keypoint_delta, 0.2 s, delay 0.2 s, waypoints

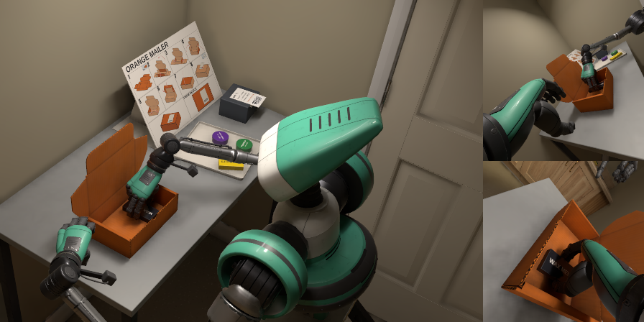R -142 1339 1351, -16 98 8, -50 -1 -87, 46, tips 15 15 124, 24 76 126, 7 77 125, -10 42 56, -22 42 51. L -242 1193 1063, 1 81 58, -1 58 -81, 57, tips 14 -11 124, 21 -83 125, 4 -83 125, -12 -84 121, -27 -86 109. Base. Camera 2158, 8 64 77, 99 -12 0

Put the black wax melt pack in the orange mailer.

R499505500511500516493501486t500491500i500512499m500509500r500499504l500498503 L498501500t500500500i500499500m499500500l500500500 B500500500
